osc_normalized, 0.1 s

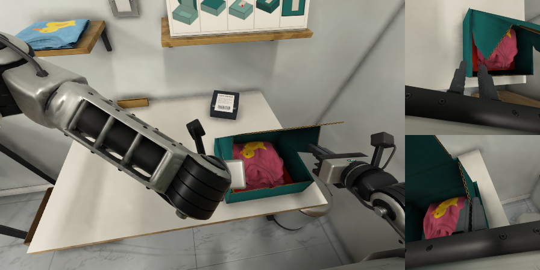R 349 -354 956, 88 -2 -47, -4 -100 -4, 2. L 309 -79 977, 51 -29 -81, -19 -96 22, 21. Base. Head -8 50. Camera 116 -10 1345, 64 -9 -77, -14 -99 0

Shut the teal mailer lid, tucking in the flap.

[0.000, 0.000, 0.000, 0.000, 0.000, 0.000, 0.94, -0.008, -0.003, 0.013, -0.028, 0.105, 0.018, 0.62, 0.000, 0.000, 0.000, 0.000, 0.000]
